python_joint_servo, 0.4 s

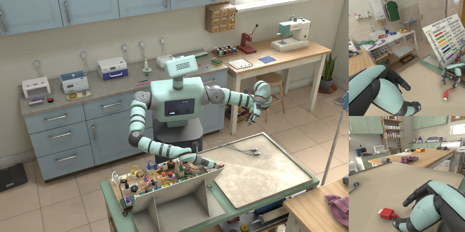R joints 84 32 -72 80 117 -35 36, 524 134 44, -45 61 -65, 80 60 1, 16, tips 13 19 104, 13 59 106, 5 37 62. L joints 27 76 31 118 132 -109 82, 430 333 243, 0 -51 -86, -100 0 0, 16, tips 13 -19 105, 12 -59 105, 5 -36 62. Torso joints 184. Base. Camera 1916 -290 1320, -83 12 -55, 16 99 -2
right.servo_j([1.473, 0.550, -1.257, 1.399, 2.044, -0.604, 0.631])
right.gripper.move(0.016)
right.move_thumb(0.013, 0.019, 0.104)
right.move_index(0.013, 0.059, 0.106)
right.move_middle(0.005, 0.037, 0.062)
left.servo_j([0.463, 1.319, 0.543, 2.061, 2.296, -1.901, 1.428])
left.gripper.move(0.016)
left.move_thumb(0.013, -0.019, 0.105)
left.move_index(0.012, -0.059, 0.105)
left.move_middle(0.005, -0.036, 0.062)
torso.move(0.184)
base.move(0.000, 0.000, 0.000)

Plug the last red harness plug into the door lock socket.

right.servo_j([1.495, 0.505, -1.310, 1.383, 1.970, -0.553, 0.690])
right.move_middle(0.005, 0.037, 0.063)
left.move_index(0.012, -0.059, 0.106)
left.move_middle(0.005, -0.037, 0.062)
